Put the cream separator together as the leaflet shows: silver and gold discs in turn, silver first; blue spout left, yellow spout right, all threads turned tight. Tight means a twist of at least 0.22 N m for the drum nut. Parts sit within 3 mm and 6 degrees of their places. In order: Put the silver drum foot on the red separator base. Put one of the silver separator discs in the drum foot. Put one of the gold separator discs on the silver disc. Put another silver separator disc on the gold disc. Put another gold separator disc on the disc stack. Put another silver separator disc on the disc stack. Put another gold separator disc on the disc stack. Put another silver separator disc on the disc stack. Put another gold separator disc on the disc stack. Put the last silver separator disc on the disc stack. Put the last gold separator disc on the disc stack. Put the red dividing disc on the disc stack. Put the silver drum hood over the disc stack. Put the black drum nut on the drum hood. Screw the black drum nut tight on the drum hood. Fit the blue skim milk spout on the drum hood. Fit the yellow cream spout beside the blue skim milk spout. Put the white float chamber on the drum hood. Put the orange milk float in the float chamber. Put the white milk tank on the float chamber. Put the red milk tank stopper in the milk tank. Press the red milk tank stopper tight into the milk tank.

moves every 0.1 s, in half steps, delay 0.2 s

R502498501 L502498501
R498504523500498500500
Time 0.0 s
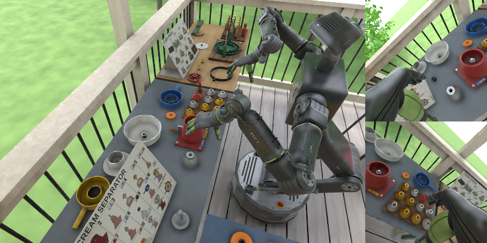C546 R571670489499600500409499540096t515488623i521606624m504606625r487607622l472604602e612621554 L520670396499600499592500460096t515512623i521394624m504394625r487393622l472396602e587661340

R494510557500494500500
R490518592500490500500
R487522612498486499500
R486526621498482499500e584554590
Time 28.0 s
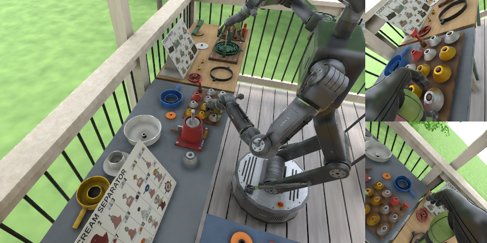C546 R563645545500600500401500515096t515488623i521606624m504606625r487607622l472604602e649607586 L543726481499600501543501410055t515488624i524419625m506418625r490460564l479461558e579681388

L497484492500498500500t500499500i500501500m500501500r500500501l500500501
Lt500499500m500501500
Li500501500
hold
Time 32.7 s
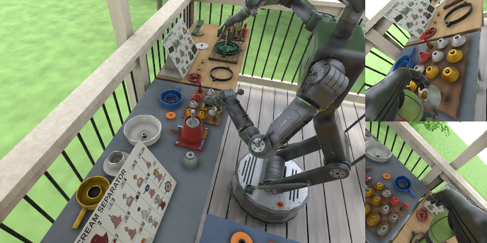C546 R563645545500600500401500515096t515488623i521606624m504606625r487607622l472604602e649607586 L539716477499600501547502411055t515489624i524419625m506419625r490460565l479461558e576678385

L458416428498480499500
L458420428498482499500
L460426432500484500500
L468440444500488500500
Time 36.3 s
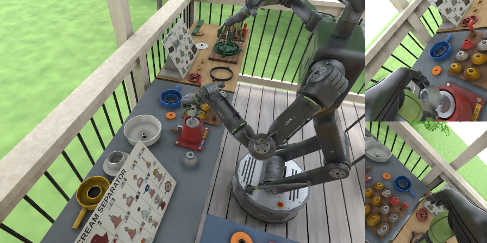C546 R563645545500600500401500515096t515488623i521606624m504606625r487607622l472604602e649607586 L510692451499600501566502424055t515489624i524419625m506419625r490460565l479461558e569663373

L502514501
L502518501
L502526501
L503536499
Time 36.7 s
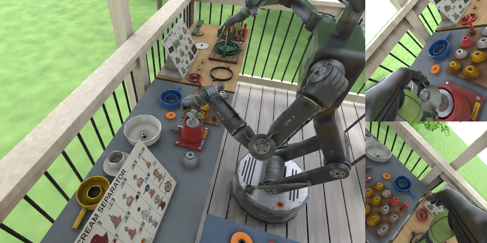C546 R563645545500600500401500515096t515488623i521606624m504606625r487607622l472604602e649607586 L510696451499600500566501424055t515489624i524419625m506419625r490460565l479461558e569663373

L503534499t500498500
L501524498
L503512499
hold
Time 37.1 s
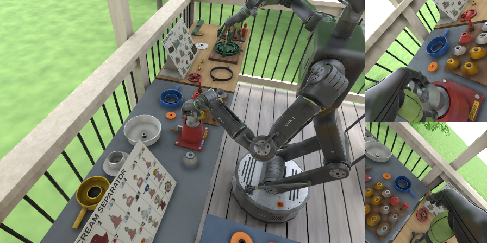C546 R563645545500600500401500515096t515488623i521606624m504606625r487607622l472604602e649607586 L510703451499600500565501424054t515488624i524419625m506419625r490460565l479461558e571666373

Lm500501500
Li500502500
hold
hold
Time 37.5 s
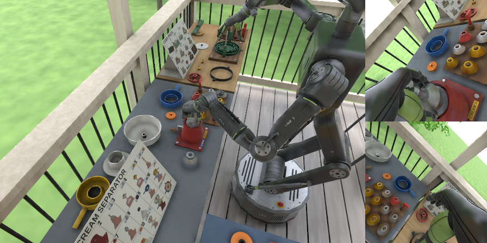C546 R563645545500600500401500515096t515488623i521606624m504606625r487607622l472604602e649607586 L510704451499600500565501424053t515487624i524419625m506420625r490460565l479461558e571666373

L500496500t500498500
hold
hold
Lm500501500
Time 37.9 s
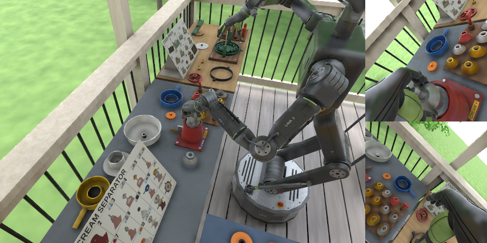C546 R563645545500600500401500515096t515488623i521606624m504606625r487607622l472604602e649607586 L510704451499600500565501424052t515487624i524421625m506420625r490460565l479461558e571666373

Lt500499500i500501500
hold
hold
Lt500503500i500497500m500497500
Lt500506500i500494500m500493500r500500501l500500501
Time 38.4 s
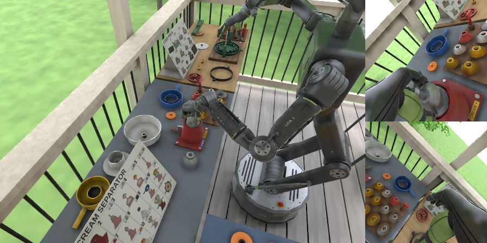C546 R563645545500600500401500515096t515488623i521606624m504606625r487607622l472604602e649607586 L510704451499600500565501424050t515486624i524421625m506421625r490460565l479461558e571666373

Lt500507500i500493500m500493500
Lm500495500
hold
hold
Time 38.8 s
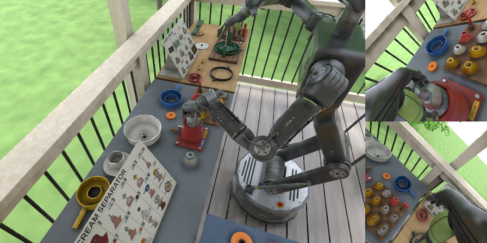C546 R563645545500600500401500515096t515488623i521606624m504606625r487607622l472604602e649607586 L510704451499600500565501424062t515491624i524415625m506415625r490460566l478461559e571666373

hold
L501480498
L501452498
L501422498
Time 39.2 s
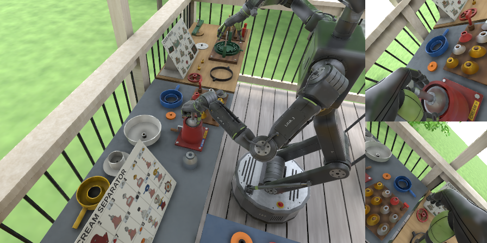C546 R563645545500600500401500515096t515488623i521606624m504606625r487607622l472604602e649607586 L510703451499600500565501424064t515493624i524414625m506413625r490460566l478461559e571666373

L502406501
L504414506
L509442515500502500500
L518482534500506500500
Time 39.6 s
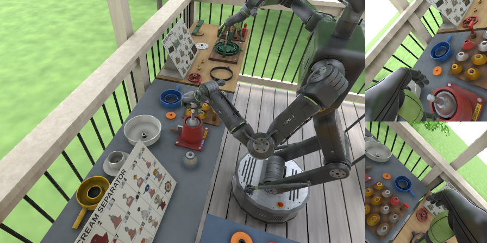C546 R563645545500600500401500515096t515488623i521606624m504606625r487607622l472604602e649607586 L510687451499600500566501425064t515493624i524414625m506413625r490460566l478461559e568662373

L526526555501510498500
L529558568500512500500
L532578571500514500500
L532586571502518501500
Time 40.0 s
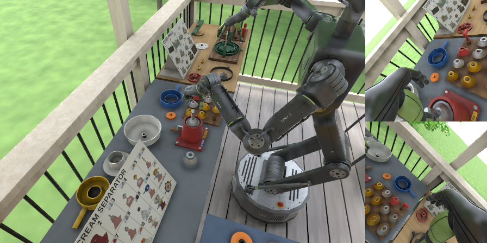C546 R563645545500600500401500515096t515488623i521606624m504606625r487607622l472604602e649607586 L513687460500600501562501421064t515493624i524414625m506413625r490460566l478461559e565662378

L533590569502518501500
L532590567502518501500
L531592564500516500500
L524580554499512502500
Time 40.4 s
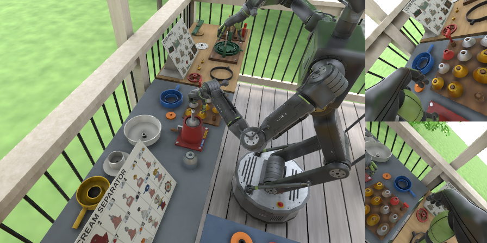C546 R563645545500600500401500515096t515488623i521606624m504606625r487607622l472604602e649607586 L520706476500600501551501414064t515493624i524414625m506413625r490460566l478461559e567670388

L521562542501508503500
L515540526502504501500
L507516510
hold
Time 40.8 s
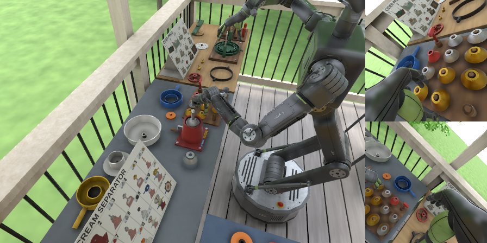C546 R563645545500600500401500515096t515488623i521606624m504606625r487607622l472604602e649607586 L525722487500600501544501410064t515493624i524414625m506413625r490460566l478461559e570677397

hold
hold
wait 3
L502516496
L502534496
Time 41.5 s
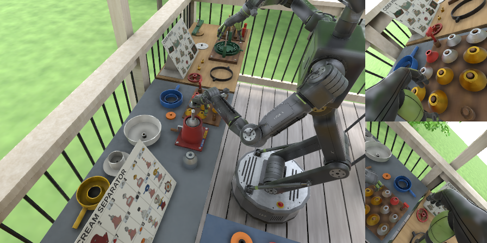C546 R563645545500600500401500515096t515488623i521606624m504606625r487607622l472604602e649607586 L525723488500600501544501410064t515493624i524414625m506413625r490460566l478461559e571678399

L502540496
L501536498
L503526499
L503514499
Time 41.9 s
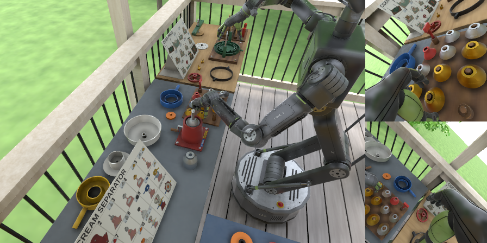C546 R563645545500600500401500515096t515488623i521606624m504606625r487607622l472604602e649607586 L525729487500600501544501410064t515493624i524414625m506413625r490460566l478461559e572679399

L501504498
hold
hold
hold
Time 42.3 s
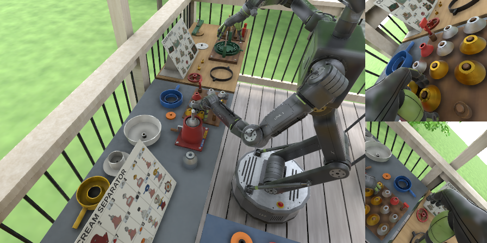C546 R563645545500600500401500515096t515488623i521606624m504606625r487607622l472604602e649607586 L525734487500600501543501410064t515493624i524414625m506413625r490460566l478461559e573680400

L503498499t500494500i500505500m500505500
hold
Li500505500m500505500
Lt500499500i499501500m500501500
hold
Lr500500499l500500499
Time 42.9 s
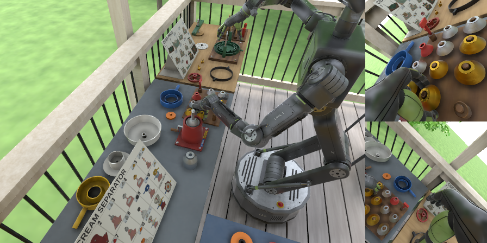C546 R563645545500600500401500515096t515488623i521606624m504606625r487607622l472604602e649607586 L525734487500600501544501410056t515488624i524418625m506418625r490460566l478461559e573680400

Lt500498500
hold
hold
L501484498i501501500
L501466498
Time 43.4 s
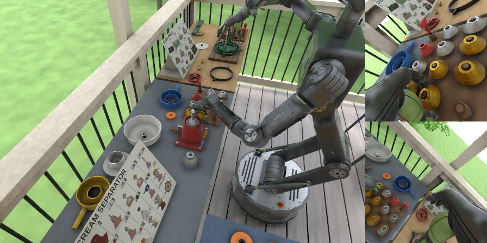C546 R563645545500600500401500515096t515488623i521606624m504606625r487607622l472604602e649607586 L525734487500600501544501410056t515488624i523417625m506418625r490460565l478461559e573680400

L500454500
L501444498i500501500
L497420488500496500500
L491394476500492500500
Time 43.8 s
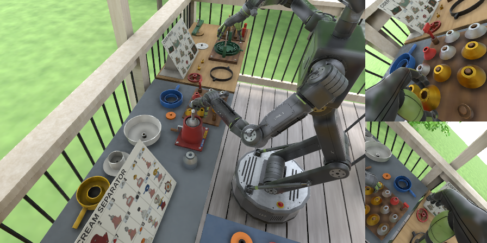C546 R563645545500600500401500515096t515488623i521606624m504606625r487607622l472604602e649607586 L525727487500600501544501410056t515488624i524418625m506418625r490460565l478461558e572679399

L485380460500488500500e470460469
L479378445500484500500e469454462
L472386430498480499500
L466398419498480499500
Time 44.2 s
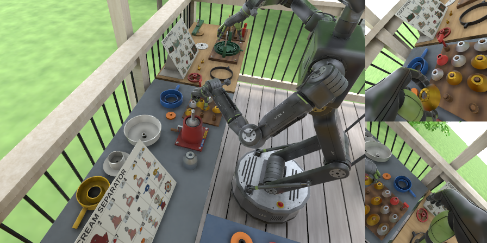C546 R563645545500600500401500515096t515488623i521606624m504606625r487607622l472604602e649607586 L522704481499600501550501413056t515488624i524418625m506418625r490460565l478461558e567673394

L461424406501482498500
L459452401501484498500
L467488413500490500500
L475516434500494500500
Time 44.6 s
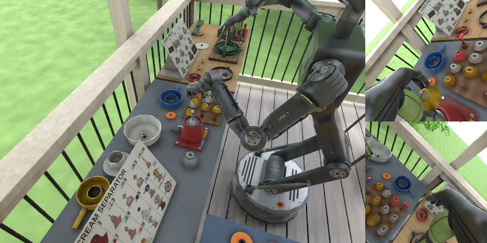C546 R563645545500600500401500515096t515488623i521606624m504606625r487607622l472604602e649607586 L514685463499600501562501421056t515488624i524418625m506418625r490460565l478461558e564664383

L486536463498496499500
L497542488t500499500
L502528501
hold
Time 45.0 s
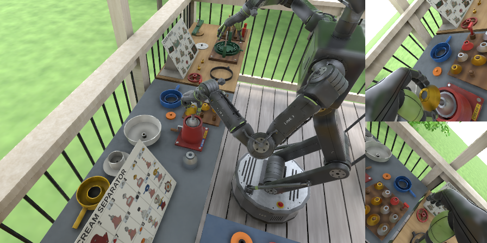C546 R563644545500600500401500515096t515488623i521606624m504606625r487607622l472604602e649607586 L510689451500600500565501424056t515488624i524418625m506418625r490460565l478461558e567661373

hold
L503498499
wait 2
L502498501
hold
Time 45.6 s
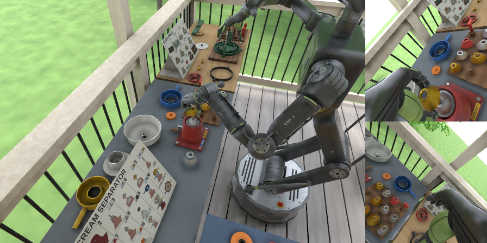C546 R563645545500600500401500515096t515488623i521606624m504606625r487607622l472604602e649607586 L510692451500600500565500424056t515488624i524418625m506418625r490460565l478461558e568663373

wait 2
L504500500
L504504500
L504508500
L503512499
L503514499
L503518499
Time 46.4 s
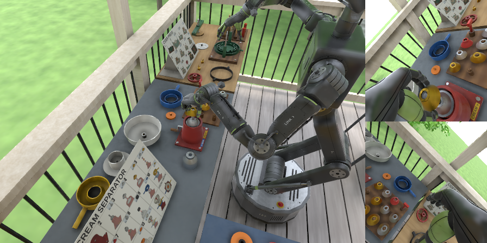C546 R563645545500600500401500515096t515488623i521606624m504606625r487607622l472604602e649607586 L510693451500600500565500424056t515488624i524418625m506418625r490460565l478461558e569663373

L502528501
L503536499
L501532498
L501524498
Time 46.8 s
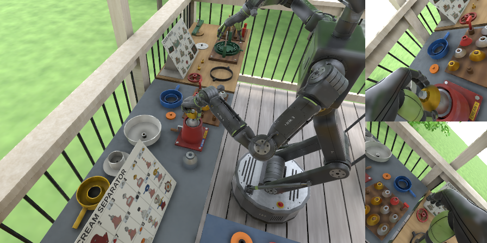C546 R563645545500600500401500515096t515488623i521606624m504606625r487607622l472604602e649607586 L510698451500600500565500424056t515488624i524418625m506418625r490460565l478461558e570665373

L502512501
hold
hold
hold
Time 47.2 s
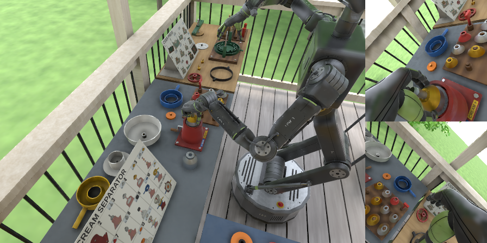C546 R563645545500600500401500515096t515488623i521606624m504606625r487607622l472604602e649607586 L510704451500600500565500424056t515488624i524418625m506418625r490460565l478461558e571667373

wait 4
Lt500499500
Lt500501500i500501500
Lt500502500i500498500m500498500
Lt500504500i500495500m500495500
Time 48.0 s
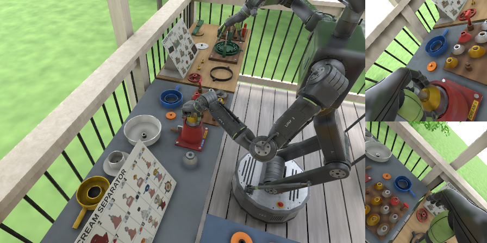C546 R563645545500600500401500515096t515488623i521606624m504606625r487607622l472604602e649607586 L510704451500600500565500424056t515488625i524418625m506418625r490460565l478461558e571667373

Lt500504500
Li500497500m500497500r500500501l500500501
hold
hold
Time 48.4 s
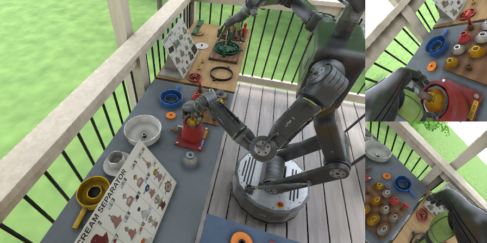C546 R563645545500600500401500515096t515488623i521606624m504606625r487607622l472604602e649607586 L510704451500600500565500424063t515492625i524414625m506414625r490460565l478461558e571667373

L503480499l501500500
L503450499
L500424500
L501408498
L503414512
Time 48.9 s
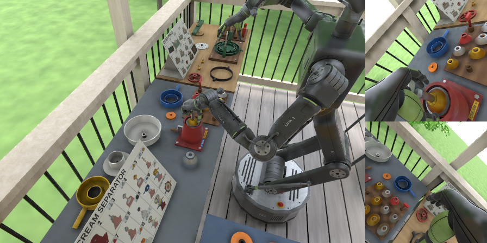C546 R563645545500600500401500515096t515488623i521606624m504606625r487607622l472604602e649607586 L510699451499600500565501424065t515493625i524413625m506413625r490460566l479461559e570665373

L505444533500502500500
L506476564500504500500
L507502593500504500500
L508524609500506500500
